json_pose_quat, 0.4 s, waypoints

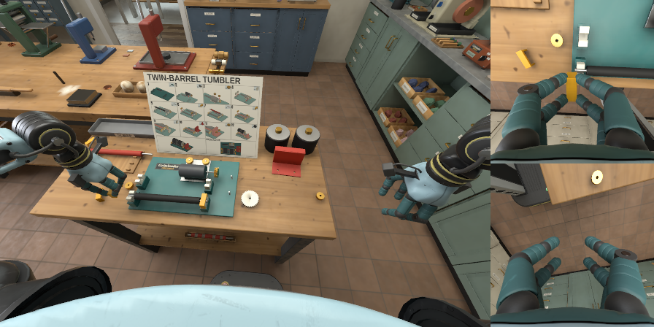R 326 -341 175, 0 0 -100, 98 -21 0, 35, tips 19 -26 131, 19 26 131, -19 26 131, -19 -26 131. L 340 410 121, 0 3 -100, 3 -100 -3, 9, tips 18 11 130, 19 -14 131, -19 -13 130, -19 12 130. Base. Camera 124 5 583, 58 5 -81, 8 -100 0
{"right": {"position": [0.326, -0.341, 0.175], "rotation": [0.000, 0.779, 0.627, 0.000], "gripper": 0.035, "thumb": [0.019, -0.026, 0.131], "index": [0.019, 0.026, 0.131], "middle": [-0.019, 0.026, 0.131], "ring": [-0.019, -0.026, 0.131]}, "left": {"position": [0.340, 0.410, 0.121], "rotation": [0.014, -1.000, -0.016, -0.001], "gripper": 0.009, "thumb": [0.018, 0.011, 0.130], "index": [0.019, -0.014, 0.131], "middle": [-0.019, -0.013, 0.130], "ring": [-0.019, 0.012, 0.130]}, "base": [0.000, 0.000, 0.000]}

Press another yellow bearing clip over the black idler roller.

{"right": {"rotation": [0.000, 0.778, 0.628, 0.002], "thumb": [0.019, -0.025, 0.131]}, "left": {"position": [0.337, 0.394, 0.103], "rotation": [0.012, -1.000, -0.001, -0.001], "gripper": 0.000, "thumb": [0.018, -0.016, 0.114], "index": [0.019, 0.029, 0.097], "middle": [-0.019, 0.028, 0.099], "ring": [-0.019, -0.027, 0.100]}, "base": [0.000, 0.000, 0.001]}
